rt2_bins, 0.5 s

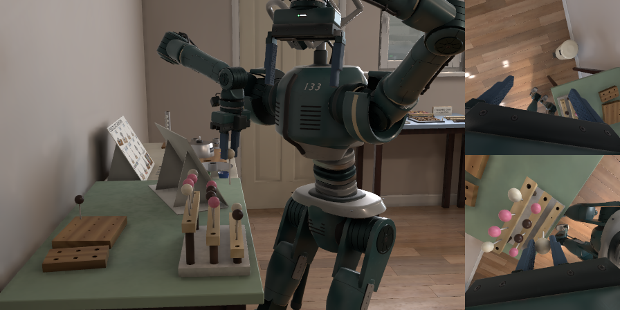R 272 -108 275, 2 -9 -100, -99 -16 0, 28. L 451 352 508, 20 8 -98, 42 -91 1, 110. Base. Camera 1102 1010 567, -59 -78 -21, -80 60 -2

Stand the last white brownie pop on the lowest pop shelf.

0 125 139 57 128 127 128 193 128 128 128 128 128 128 0 128 128 128
